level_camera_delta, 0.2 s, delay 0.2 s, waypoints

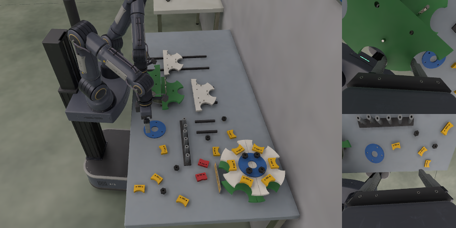R -121 942 818, 0 100 0, 11 0 -99, 110. L -174 1061 1180, 0 100 0, 54 0 -84, 66. Base. Camera 2036, -1 74 67, 100 1 0

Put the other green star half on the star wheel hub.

R500500500499501500500 L500510500499500500488 B501501501
